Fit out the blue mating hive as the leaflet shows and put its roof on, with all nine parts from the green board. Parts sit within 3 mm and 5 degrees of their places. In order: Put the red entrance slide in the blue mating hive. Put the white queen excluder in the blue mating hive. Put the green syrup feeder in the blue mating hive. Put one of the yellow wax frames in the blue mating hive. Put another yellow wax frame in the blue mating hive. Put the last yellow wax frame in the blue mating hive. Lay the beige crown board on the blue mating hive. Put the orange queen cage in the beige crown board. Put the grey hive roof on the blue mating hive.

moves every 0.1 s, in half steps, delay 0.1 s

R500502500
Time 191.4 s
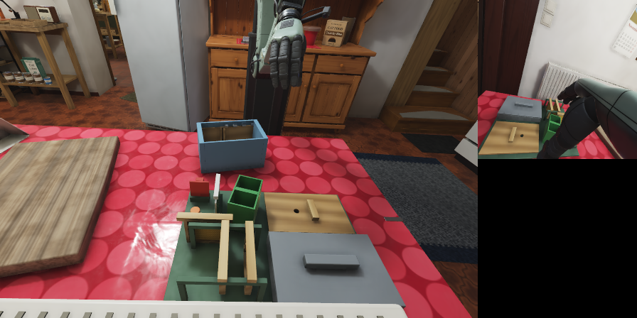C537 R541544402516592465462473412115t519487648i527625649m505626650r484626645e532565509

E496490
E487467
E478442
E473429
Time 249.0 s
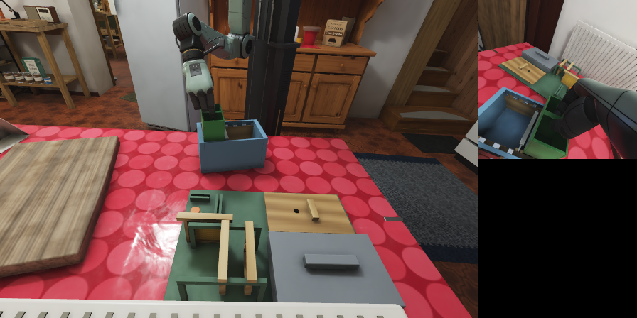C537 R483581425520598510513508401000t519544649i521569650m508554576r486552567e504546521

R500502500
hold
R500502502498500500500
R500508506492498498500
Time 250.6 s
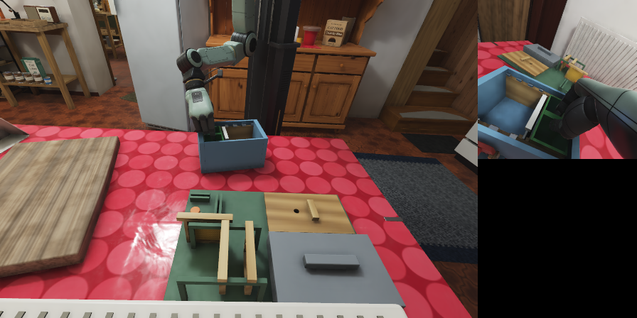C537 R482604427521598501515497401000t520544649i521569650m508554576r486552567e509545527

hold
E498498
E484484
E462462
E447447
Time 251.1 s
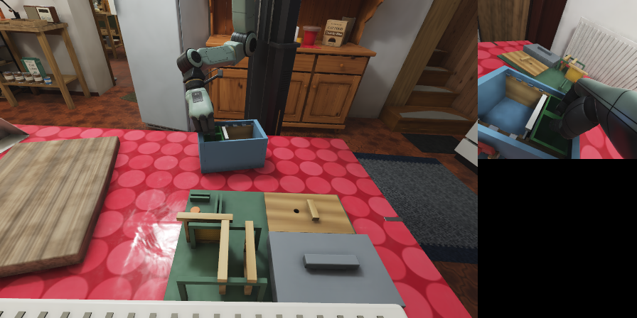C537 R482604427521598501515497401000t520544649i521569650m508554576r486552567e509545527

E451452
hold
hold
hold
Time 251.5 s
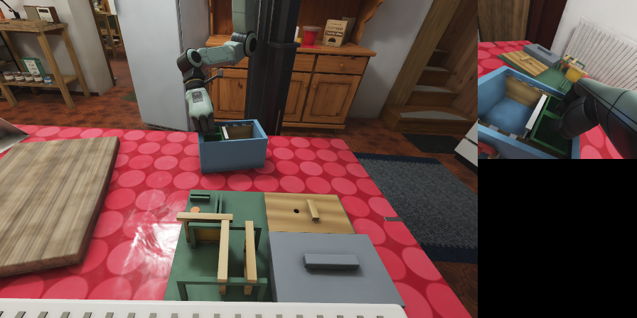C537 R482604427521598501515497401000t520544649i521569650m508554576r486552567e509545527

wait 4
Rt502509498i501490497
Rt500499500i500499500
Ri500501500
hold
Rt501500500i500501500
Rt501499500
Rt500495499i499505499m500500501r500500501
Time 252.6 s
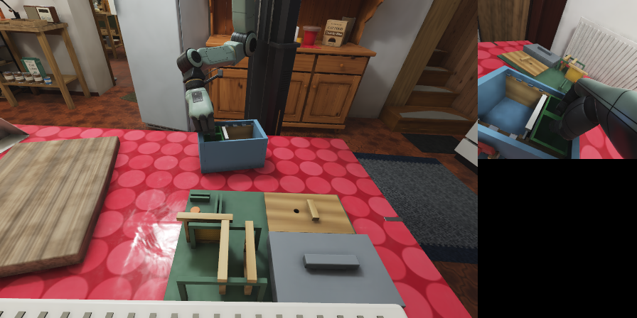C537 R482604427521598501515497401001t519542649i521571651m508554576r486552567e509545527

R500500500t500490499i499509499m500501504r500498505
R500484500t500490500i499510500m500500506r500496508
R500464498i499506500m500496507r500497508
R502448489500504498500m499498507r500499506
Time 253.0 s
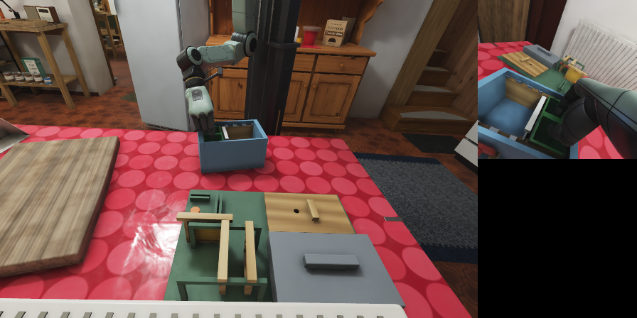C537 R482601427521598500514497401016t520532648i520581650m508554581r486549573e509545527

R503440475499512496500m499500506r500500504
R509444445497526495500r500500503
R513452416494538493500i500499500m500501503
R515460405492542491500
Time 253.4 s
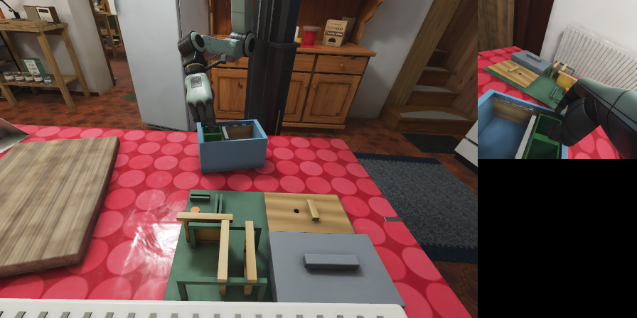C537 R484589418524597496500496400018t520531649i520582650m508552588r486548579e507546526

R515464405492544490500
R515466407492544491500
R515468409490544492500
R515468409490544492500
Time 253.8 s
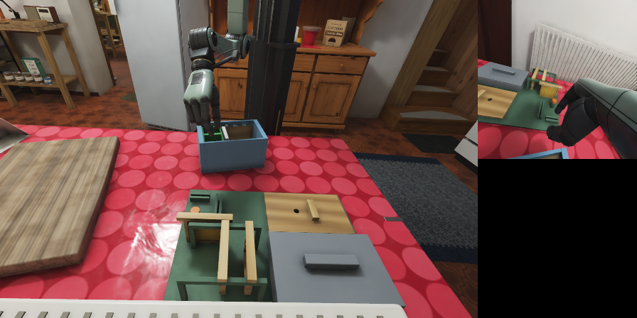C537 R487580397527595483467492406017t520531649i520582650m508553589r486548579e502546519

R515468409492544491500
R515466407492544491500
R516466404492544491500
R518464400490546492500
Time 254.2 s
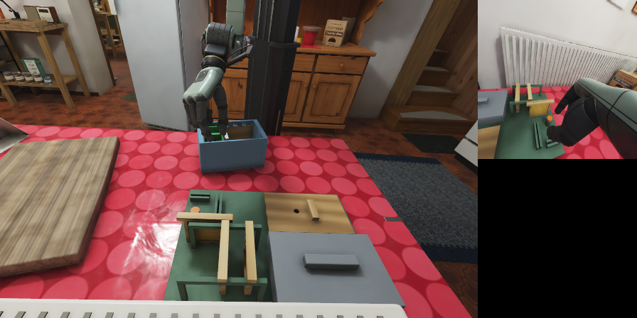C537 R490572376525592469438491422017t520531649i520582650m508553589r486548579e499546506

R519464398490548492500
R521462395492550491500
R519462396492550491500
R518464402492546491500
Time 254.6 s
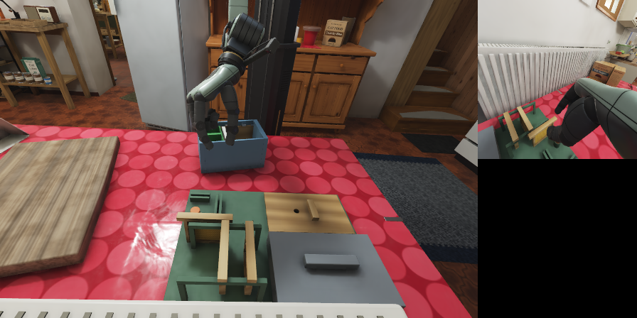C537 R494563353517588455413492451017t520531649i520582650m508553589r486548579e502542483

R517468408494542491500
R517468417494538493500
R515472425494536493500
R514476430494532493500
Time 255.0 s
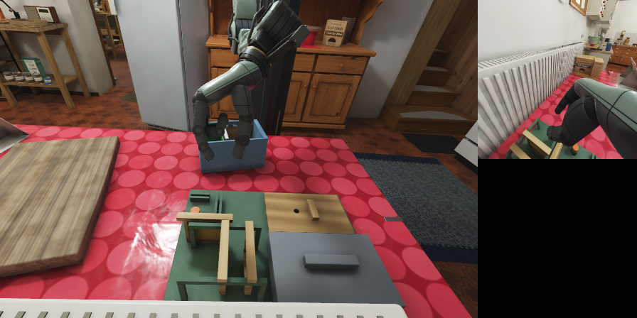C537 R498556333507585447402496480017t520531649i520582650m508553589r486548579e508530459

R510478443495526495500
R509484457497520497500
R506492478498512498500
hold
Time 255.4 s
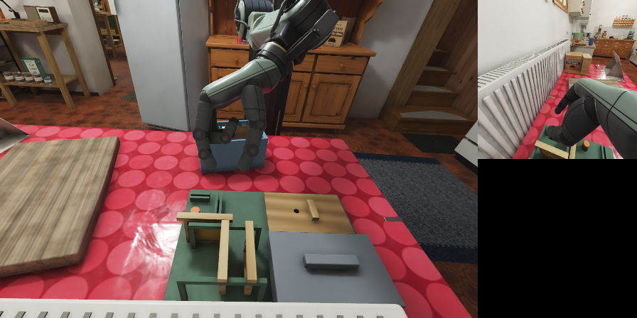C537 R500552321500583444400499499017t520531649i520582650m508553589r486548579e514516442

R498502502500500500500
hold
hold
hold
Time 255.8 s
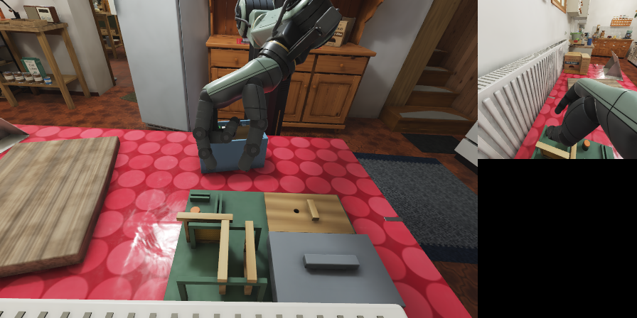C537 R500551321500583444400499500017t520531649i520582650m508553589r486548579e514515441

R500504500
R500512500e500510498
R500524500e500522498
R500536500e500534500
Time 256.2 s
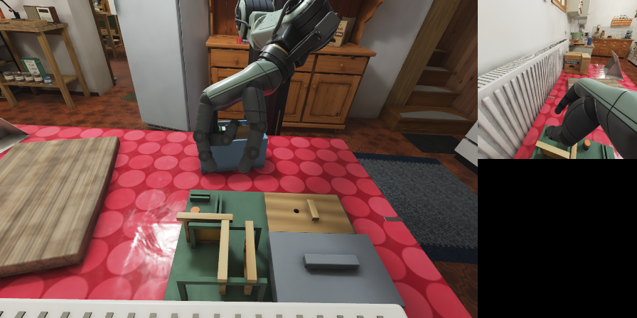C537 R500553321500583444400499500017t520531649i520582650m508553589r486548579e514516441

R500546498e500540500
R500556500e500544500
R500550500e500542500
R500544500e500540500
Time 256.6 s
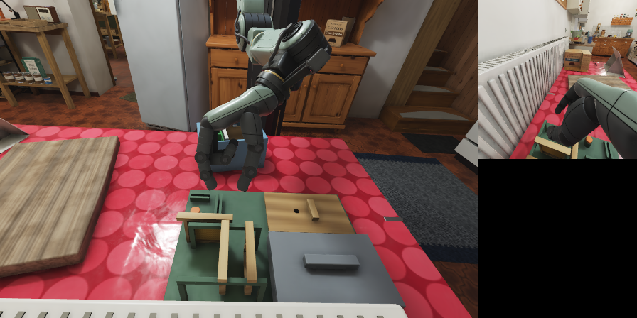C537 R500564321500583444400499500017t520531649i520582650m508553589r486548579e514524441

R500540500e500540500
R498542500e500540500
R498544500e500540500
R500544500e500540500
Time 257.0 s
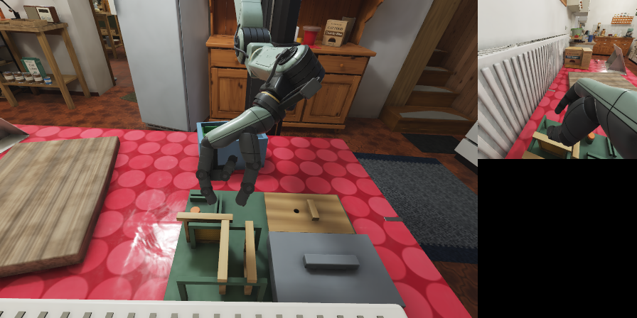C537 R500573321500583444400499500017t520531649i520582650m508553589r486548579e514533441

R500542500e500540500
R500540500e500540500
R500540500e500540500
R500542500e500540500
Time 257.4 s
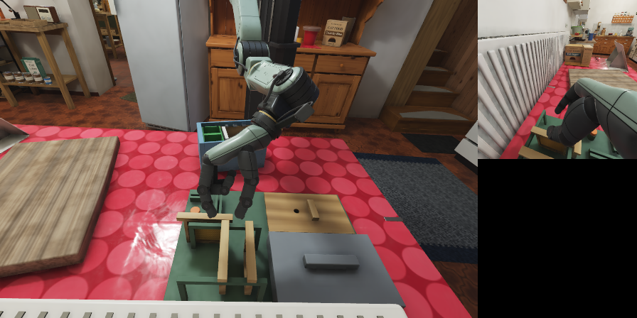C537 R500582321500583444400499500017t520531649i520582650m508553589r486548579e514542441

R500542500e500540500
R500540500e500540500
R500532500e500538498
R500518500e500526498
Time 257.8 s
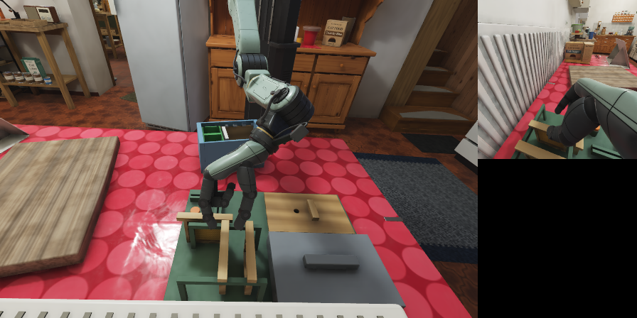C537 R500590321500583444400499499017t520531649i520582650m508553589r486548579e514551441

R500506500
hold
hold
hold
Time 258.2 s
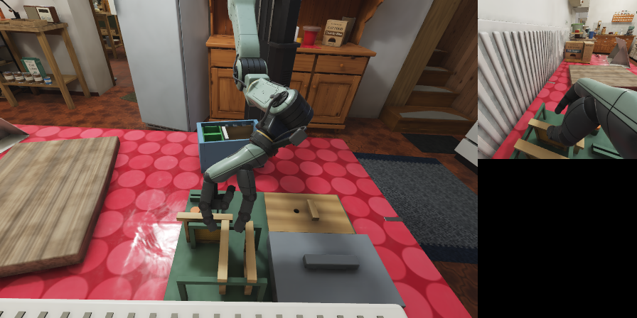C537 R500591321500583444400499500017t520531649i520582650m508553589r486548579e514555441

R500516498
R499528494
R498532492
R498532492
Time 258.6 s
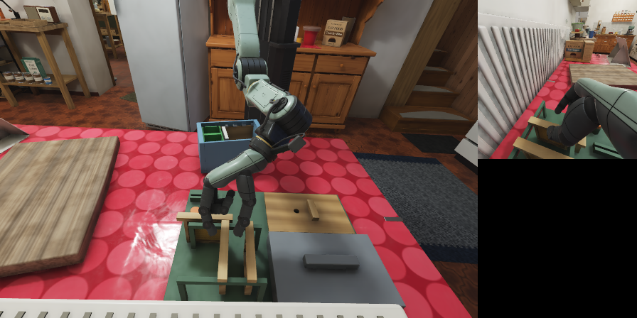C537 R500595320500583444400499500017t520531649i520582650m508553589r486548579e514554441

R498532492
R498532492
R499530494
R499526496
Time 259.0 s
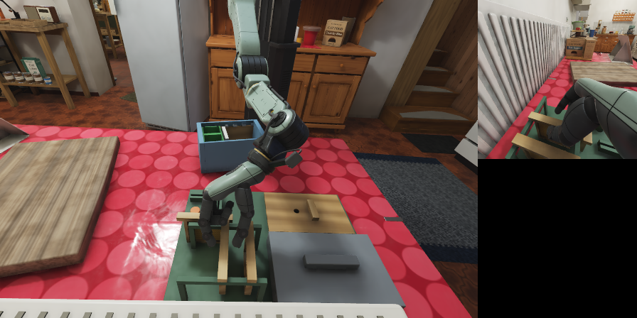C537 R499602318500583444400499500017t520531649i520582650m508553589r486548579e514552439

R499514496
R500506498
hold
hold
Rt500502500
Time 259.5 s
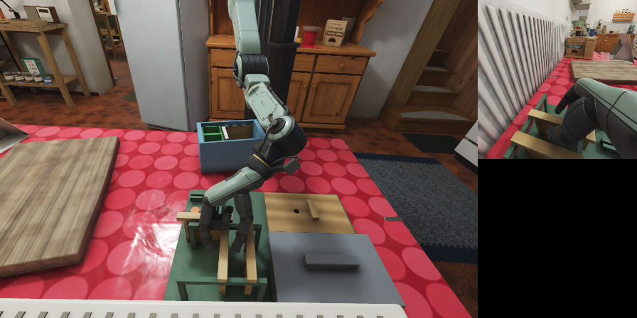C537 R499604318500583444400499500017t520531649i520582650m508553589r486548579e514551438

Rt500505500i500496500
Rt500505500
Rt500505500i501496500
Rt500504500i501496500
Rt499504500i500496500
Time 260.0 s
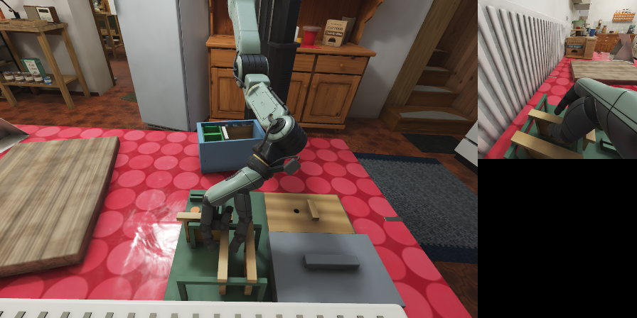C537 R499604318500583444400499500010t520536649i521578650m508553589r486548579e514551438

Rt500504500i500496500
Rt500505500i500496500
Rt500501500i499500500
R500502500t501507498i501494498m500500499r500500499
